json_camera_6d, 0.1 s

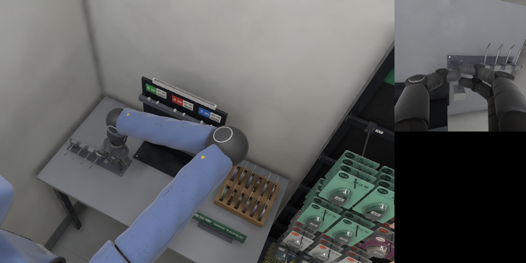R -353 120 1600, -23 44 87, -87 -50 2, 0, tips 0 -10 159, 15 8 160, -15 8 160. Base. Camera 1533, 8 -56 -82
{"arm": {"position": [-0.353, 0.120, 1.600], "rotation": [-0.445, 0.748, -0.493, -0.866, -0.500, 0.023], "gripper": 0.000, "thumb": [0.000, -0.010, 0.159], "index": [0.015, 0.008, 0.160], "middle": [-0.015, 0.008, 0.160]}, "base": [0.000, 0.000, 0.000]}

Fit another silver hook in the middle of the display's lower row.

{"arm": {"position": [-0.304, 0.113, 1.590], "rotation": [-0.444, 0.746, -0.496, -0.869, -0.493, 0.036], "gripper": 0.000, "thumb": [0.000, -0.003, 0.155], "index": [0.015, 0.002, 0.157], "middle": [-0.015, 0.003, 0.157]}, "base": [0.000, 0.000, 0.000]}
